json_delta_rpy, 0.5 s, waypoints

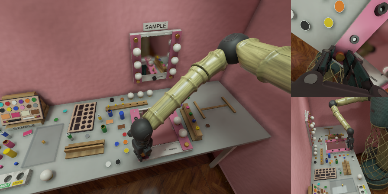R 501 17 853, 0 0 -100, 12 -99 0, 36. Camera 255 126 1541, 62 -32 -72, -46 -89 0

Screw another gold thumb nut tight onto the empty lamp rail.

{"arm": {"position": {"x": 0.1, "y": -1.0, "z": 0.6}, "rotation": {"roll": 0.4, "pitch": -0.2, "yaw": 59.2}}}
